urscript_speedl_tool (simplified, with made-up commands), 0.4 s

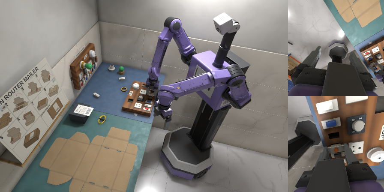R 139 1090 1170, 1 100 0, -97 0 24, 51. L 161 888 732, 0 100 0, -48 0 87, 94. Base. Camera 1162, 5 69 72, 100 -7 0

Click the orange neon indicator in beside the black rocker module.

right: speedl(in_tool([0.000, 0.000, 0.016, 0.00, 0.00, 0.00]), a=5)
right: rq_move(144)
left: speedl(in_tool([0.000, 0.000, 0.000, 0.00, 0.00, 0.00]), a=5)
left: rq_move(0)
set_base([0.000, 0.000, 0.000])
